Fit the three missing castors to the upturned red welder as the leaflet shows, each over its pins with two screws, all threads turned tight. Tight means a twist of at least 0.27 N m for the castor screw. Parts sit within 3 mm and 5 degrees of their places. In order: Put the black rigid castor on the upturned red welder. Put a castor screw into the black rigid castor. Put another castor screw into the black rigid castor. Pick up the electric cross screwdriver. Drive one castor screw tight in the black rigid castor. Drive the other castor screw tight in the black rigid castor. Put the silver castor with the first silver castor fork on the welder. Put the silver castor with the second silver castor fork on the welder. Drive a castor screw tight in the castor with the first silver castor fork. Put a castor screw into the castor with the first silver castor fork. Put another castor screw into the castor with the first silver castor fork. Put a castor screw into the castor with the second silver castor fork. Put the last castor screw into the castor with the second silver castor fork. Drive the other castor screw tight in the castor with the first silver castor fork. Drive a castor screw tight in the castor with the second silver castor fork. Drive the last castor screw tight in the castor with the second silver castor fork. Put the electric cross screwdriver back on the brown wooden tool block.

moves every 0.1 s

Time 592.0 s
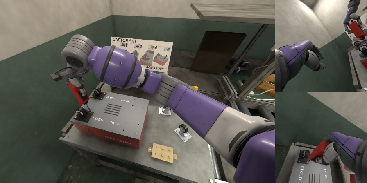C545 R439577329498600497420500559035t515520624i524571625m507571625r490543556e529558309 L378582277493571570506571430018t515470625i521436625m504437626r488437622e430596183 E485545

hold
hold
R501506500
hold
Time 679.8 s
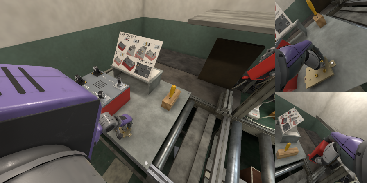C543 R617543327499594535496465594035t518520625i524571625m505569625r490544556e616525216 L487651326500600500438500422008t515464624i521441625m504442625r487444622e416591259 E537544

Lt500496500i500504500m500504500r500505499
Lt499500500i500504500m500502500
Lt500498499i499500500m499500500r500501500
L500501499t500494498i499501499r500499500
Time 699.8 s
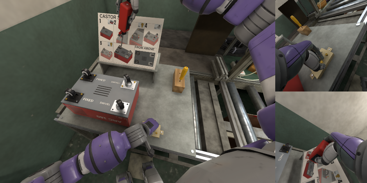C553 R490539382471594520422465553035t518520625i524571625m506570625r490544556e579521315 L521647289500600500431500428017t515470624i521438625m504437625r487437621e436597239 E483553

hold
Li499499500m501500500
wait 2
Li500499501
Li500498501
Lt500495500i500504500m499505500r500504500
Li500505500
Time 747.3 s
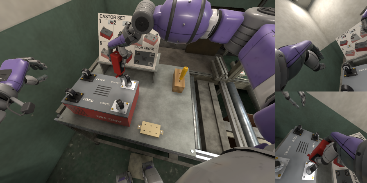C553 R480574348494600496413496549035t519520624i524571626m506570625r490543557e576527316 L412566323492571570508571430017t515469624i521437625m504437626r487436621e384553205 E483553

hold
hold
hold
R501506499
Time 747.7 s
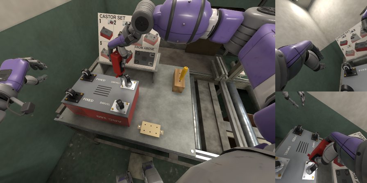C553 R481574348494600496413497550035t519520624i524571626m506570625r490543557e576527316 L412566323492571570508571430017t515469624i521437625m504437626r487436621e384553205 E483553

R501506499500501500500
hold
hold
hold
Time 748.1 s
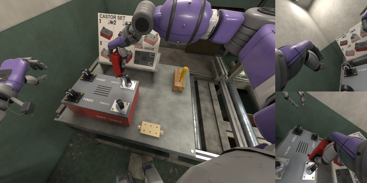C553 R481574348493600497414496551035t519520624i524571626m506570625r490543557e576527316 L412566323492571570508571430017t515469624i521437625m504437626r487436621e384553205 E483553

hold
hold
hold
R500506500499501499500
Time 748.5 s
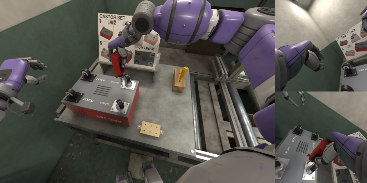C553 R481574348493600496414496551035t519520624i524571626m506570625r490543557e576527316 L412565323492571570508571430017t515469624i521437625m504437626r487436621e384553205 E483553

hold
hold
hold
hold
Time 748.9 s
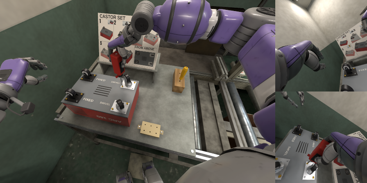C553 R480574348494600496414497551035t519520624i524571626m506570625r490543557e576527316 L412566323492571570508571430017t515469624i521437625m504437626r487436621e384553205 E483553

hold
R501506500500501500500
hold
hold
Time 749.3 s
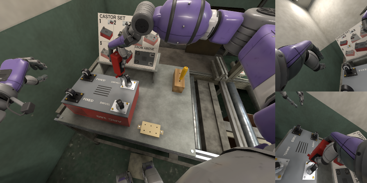C553 R480575348493600496415496552035t518520624i524571626m506570625r490543557e576528316 L412565323492571570508571430017t515469624i521437625m504437626r487436621e384553205 E483553

hold
hold
R501505499499501499500
R501506500
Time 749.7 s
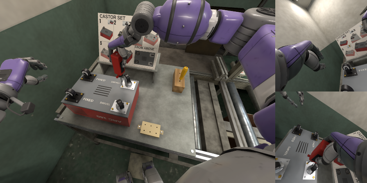C553 R480575348494600496415497552035t515521624i524571626m507571626r490543557e576528316 L412565323492571570508571430017t515469624i521437625m504437626r487436621e384553205 E483553

hold
R501506500
Rt511540485m498477491r500500499
hold
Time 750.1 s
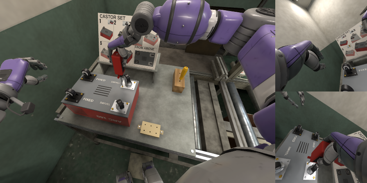C553 R480575348493600495414497551035t508520624i525568625m508572626r489544556e576528316 L412566323492571570508571430017t515469624i521437625m504437626r487436621e384553205 E483553

R500499501500500500500t516541485i496483495
hold
Rt518541484i497483494
R501500501
Rt519542484
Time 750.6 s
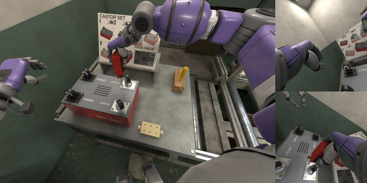C553 R480575347493600494413497549035t509520624i525568625m508572626r489543556e576528316 L412565323492571570508571430017t515469624i521437625m504437626r487436621e384553204 E483553

R500500501501500500500t520537487i497485496m497480493
R500500502501493500500t519529492i497489497m497484495r500500499
R499500502501486499500t515521495i497493498m497488496
R499500502500483499500t511517497i497494498m499490497
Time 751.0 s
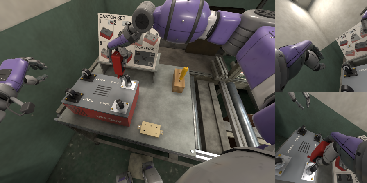C553 R480575348494600495407497537036t514519624i524570626m506572626r489543556e575529316 L412565323492571570508571430017t515469624i521437625m504437626r487436621e384553205 E483553

R498500502500483500500t508514498i498494499m499492498
R498500502500483500500t505512498i499495499m500494498
R498500501500485500500t502511498m500495499
R499500501500492500500t500510499i500495499m500496499r500500501
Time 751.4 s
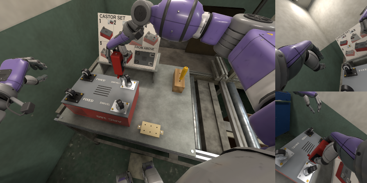C553 R480575348496600493401497512037t520518625i523571626m505570625r489543556e571531317 L412565323492571570508571430017t515469624i521437625m504437626r487436621e384553204 E483553

R500500500t499509499m500497499
Rt499508499i500495499r500499502
Rt499508499
Rt499515497i499493498m500494498r501499502
